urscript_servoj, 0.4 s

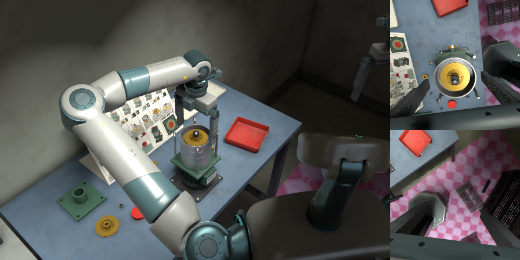R joints 147 55 -114 108 -53 104 -130, 455 -345 419, 1 0 -100, 0 -100 0, 128. L joints 121 40 -106 111 -67 86 18, 534 194 262, 1 0 -100, -75 -66 0, 128. Torso joints 618. Base. Camera -313 318 1088, 71 -10 -69, -14 -99 0
servoj([2.5714, 0.9649, -1.9850, 1.8762, -0.9312, 1.8218, -2.2652]) # right
rq_move(0) # right
servoj([2.1186, 0.7035, -1.8475, 1.9436, -1.1613, 1.5064, 0.3153]) # left
rq_move(0) # left
set_torso([0.618])
set_base([0.000, 0.000, 0.0000])

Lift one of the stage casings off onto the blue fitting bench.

servoj([2.0777, 0.7109, -1.8636, 1.9727, -1.2088, 1.4682, 0.3340]) # left
set_base([0.000, 0.000, -0.0001])
